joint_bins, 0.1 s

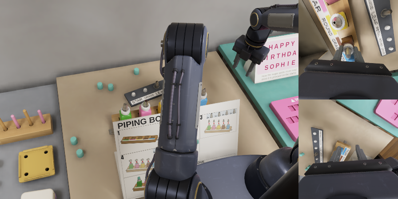R joints -31 30 -39 98 -2 57 57, 467 -228 232, 0 0 -100, -86 -51 0, 47. L joints -34 56 -10 88 -13 46 104, 476 -17 113, 0 0 -100, 92 -39 0, 34. Torso joints 572. Base. Camera -137 352 951, 59 -21 -78, -28 -96 5

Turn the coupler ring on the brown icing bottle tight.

128 128 128 128 128 128 128 109 134 128 137 128 118 130 96 56 128 128 128 128
